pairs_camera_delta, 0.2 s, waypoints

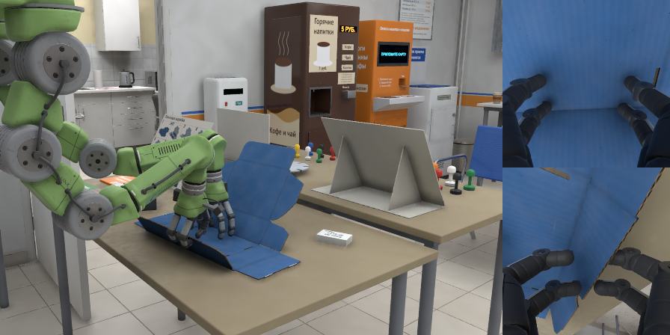R -166 190 1284, -14 90 42, -43 32 -84, 23, tips 18 -19 127, 18 20 128, -18 16 125, -18 -13 125. L -108 182 1460, 4 97 24, -62 -17 76, 87, tips 19 50 147, 18 -53 146, -18 -51 147, -18 48 147. Base. Camera 510, 0 -98 -22

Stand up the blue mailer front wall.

R: position x=+27 y=-9 z=+6 rotation rx=-3.2 ry=+7.1 rz=+0.2 grip=+16 thumb thumb_x=+0 thumb_y=-8 thumb_z=+3 index index_x=+0 index_y=+9 index_z=+3 middle middle_x=+0 middle_y=+11 middle_z=+5 ring ring_x=+0 ring_y=-13 ring_z=+6 | L: position x=-6 y=+16 z=+2 rotation rx=-0.1 ry=+0.6 rz=+0.9 grip=-2 thumb thumb_x=+0 thumb_y=+0 thumb_z=+0 index index_x=+0 index_y=+2 index_z=+1 middle middle_x=+0 middle_y=+0 middle_z=+0 ring ring_x=+0 ring_y=-3 ring_z=+0 | base forward=+0 left=+0 turn_left=+0.0
